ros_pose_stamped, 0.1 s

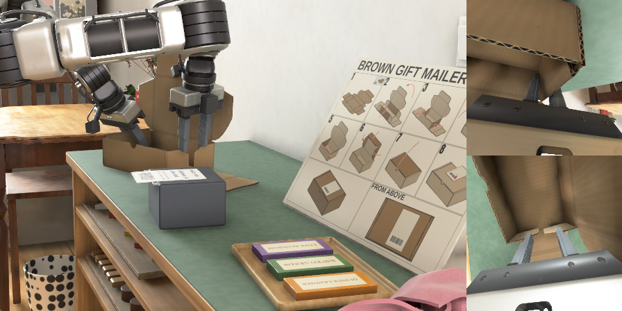R 488 -136 74, 6 19 -98, 100 7 7, 46. L 501 73 41, 60 4 -80, -6 100 0, 18. Base. Camera -436 -1244 340, 67 71 -20, 73 -68 1
right_pose: {position: {x: 0.4877, y: -0.1360, z: 0.0739}, orientation: {x: -0.676, y: -0.730, z: -0.088, w: 0.044}}
right_gripper: {position: 0.0461}
left_pose: {position: {x: 0.5006, y: 0.0733, z: 0.0411}, orientation: {x: -0.030, y: 0.947, z: 0.009, w: 0.319}}
left_gripper: {position: 0.0180}
base: {forward: 0.0000, left: 0.0000, turn_left: 0.000}

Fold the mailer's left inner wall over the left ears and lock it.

right_pose: {position: {x: 0.4870, y: -0.1371, z: 0.0609}, orientation: {x: -0.677, y: -0.730, z: -0.079, w: 0.048}}
right_gripper: {position: 0.0466}
left_pose: {position: {x: 0.5047, y: 0.0769, z: 0.0295}, orientation: {x: -0.028, y: 0.935, z: 0.015, w: 0.354}}
left_gripper: {position: 0.0138}
base: {forward: -0.0001, left: 0.0001, turn_left: 0.000}
